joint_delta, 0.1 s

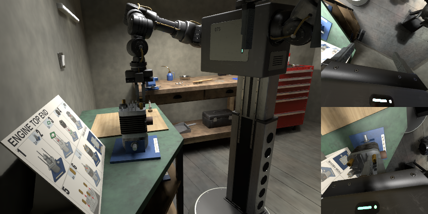R joints 108 14 -113 99 -69 14 109, 523 -118 224, 0 0 -100, -91 42 0, 12. L joints -31 140 36 101 -74 39 135, 485 407 428, 0 0 -100, 0 100 0, 110. Torso joints 853. Base. Camera 848 605 425, -48 -83 -30, -86 51 -4

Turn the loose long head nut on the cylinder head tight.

R495502512498487497770488 L501499500500500500499500 B500500500
